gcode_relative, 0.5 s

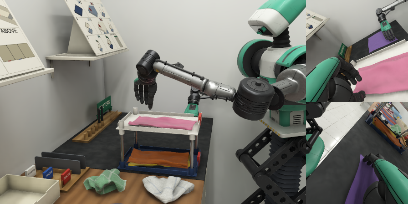R 300 -379 -5, 2 1 -100, 30 95 1, 96, tips 14 -37 105, 21 130 107, 4 130 108, -13 131 104, -31 125 83. L 558 95 270, 0 -21 -98, -4 98 -21, 21, tips 15 -29 124, 21 -64 125, 4 -65 125, -13 -65 122, -28 -67 109. Base. Camera 604 1191 556, -5 -97 -25, -100 5 0

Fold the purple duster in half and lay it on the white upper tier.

T1 G91 G1 X-25.6 Y14.7 Z0.1 A0.2 B0.1 C0.1 S96.0
T1 M100 (middle) 0.1 0.3 1.1
T2 G91 G1 X0.0 Y0.0 Z0.0 A0.0 B0.0 C0.0 S20.6
